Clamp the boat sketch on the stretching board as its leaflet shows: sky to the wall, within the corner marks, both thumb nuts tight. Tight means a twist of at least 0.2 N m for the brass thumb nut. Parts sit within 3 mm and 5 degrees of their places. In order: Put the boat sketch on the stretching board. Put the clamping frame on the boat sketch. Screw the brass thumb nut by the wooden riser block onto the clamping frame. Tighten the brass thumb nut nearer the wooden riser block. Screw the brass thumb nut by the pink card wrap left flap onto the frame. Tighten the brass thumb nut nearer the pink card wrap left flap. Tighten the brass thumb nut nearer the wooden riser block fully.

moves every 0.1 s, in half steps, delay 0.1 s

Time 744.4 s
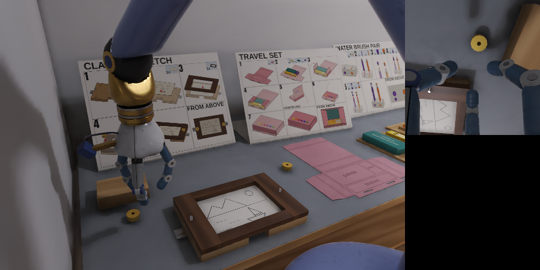C525 R471581355502600501490499600044t500470646i526515647m474515647e520470314

R473518491500466503500
R477526492499474501500
R486522495499486501500
R494512497
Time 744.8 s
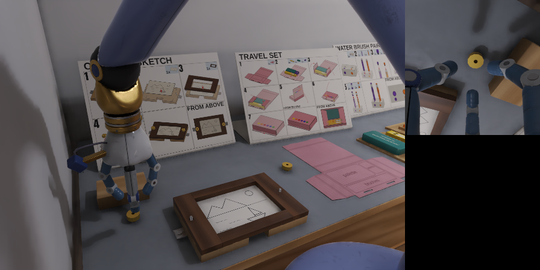C525 R465585353500600500467500594044t500470646i526515646m474515647e518473316

hold
R500500500500500500500
hold
R500506503
R499520504
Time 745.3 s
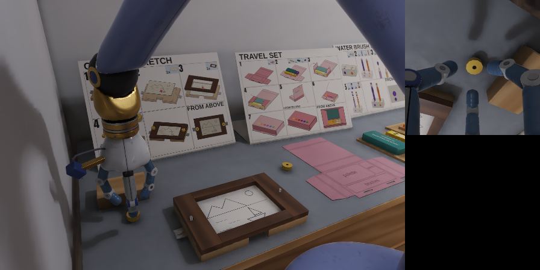C525 R464586353500600500465500594044t500470646i526515646m474515647e517474317

R499532504
R500536503
R499530501
R500524500
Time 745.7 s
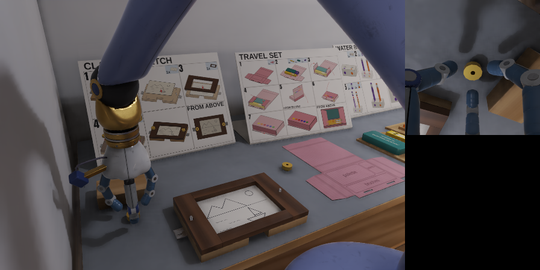C525 R464592354500600500465500594044t500470646i526515646m474515647e514476318

R500514500
hold
hold
Rt500502500i498499500m503498500
